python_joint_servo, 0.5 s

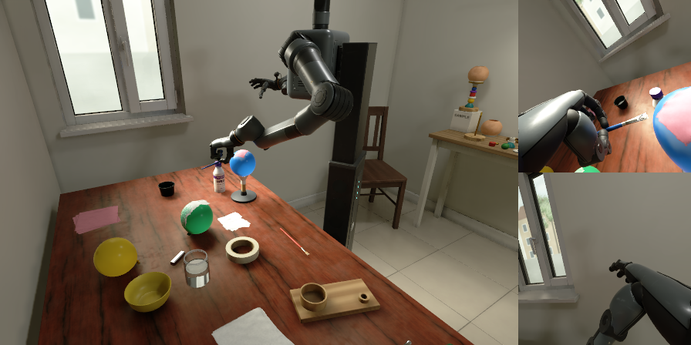R joints -22 32 -1 129 4 -30 78, 533 -317 402, 67 48 -56, 72 -61 34, 96, tips 17 -36 107, 32 130 106, 6 131 107, -20 131 104. L joints -53 47 -13 130 -34 -30 77, 327 328 216, 25 2 -97, -95 -17 -25, 0, tips 17 -37 107, 24 -52 109, 6 -45 63, -14 -43 56. Torso joints 830. Base. Camera -357 1213 648, 45 -80 -40, -87 -49 -1
right.servo_j([-0.381, 0.552, -0.012, 2.259, 0.068, -0.525, 1.366])
right.gripper.move(0.096)
right.move_thumb(0.017, -0.036, 0.107)
right.move_index(0.032, 0.130, 0.106)
right.move_middle(0.006, 0.131, 0.107)
right.move_ring(-0.020, 0.131, 0.104)
left.servo_j([-0.932, 0.827, -0.220, 2.271, -0.590, -0.517, 1.342])
left.gripper.move(0.000)
left.move_thumb(0.017, -0.037, 0.107)
left.move_index(0.024, -0.052, 0.109)
left.move_middle(0.006, -0.045, 0.063)
left.move_ring(-0.014, -0.043, 0.056)
torso.move(0.830)
base.move(0.000, 0.000, 0.000)

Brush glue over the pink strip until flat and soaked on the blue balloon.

right.servo_j([-0.381, 0.552, -0.012, 2.262, 0.067, -0.528, 1.366])
right.move_thumb(0.016, -0.037, 0.105)
right.move_index(0.032, 0.129, 0.107)
left.servo_j([-0.839, 0.908, -0.339, 2.424, -0.619, -0.899, 1.190])
left.move_thumb(0.017, -0.040, 0.106)
left.move_index(0.024, -0.047, 0.105)
left.move_ring(-0.014, -0.043, 0.057)
